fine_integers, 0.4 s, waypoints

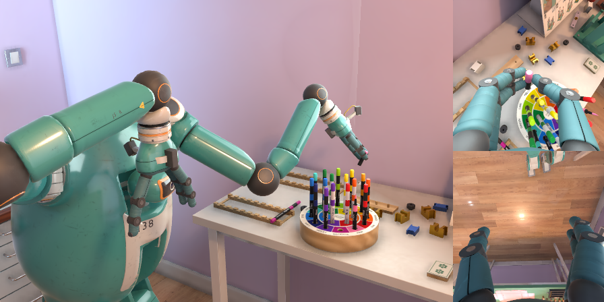R 303 -189 334, 0 -1 -100, 18 98 -1, 126, tips 0 -75 146, 12 74 147, -12 74 147. L 511 576 215, 55 25 -79, 48 -87 6, 7, tips 0 13 145, 12 -11 147, -12 -11 146. Base. Camera 829 -924 764, -44 84 -33, 89 45 -5
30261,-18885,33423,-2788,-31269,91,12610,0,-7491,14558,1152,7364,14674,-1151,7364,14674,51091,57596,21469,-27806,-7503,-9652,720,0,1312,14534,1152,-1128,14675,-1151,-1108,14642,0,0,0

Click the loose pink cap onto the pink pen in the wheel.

30238,-18904,33436,-2768,-31260,105,12610,0,-7487,14560,1152,7360,14675,-1151,7360,14675,53167,48912,22888,-24002,-11118,-7010,0,0,897,14387,1152,-842,14535,-1151,-796,14541,-7,0,0
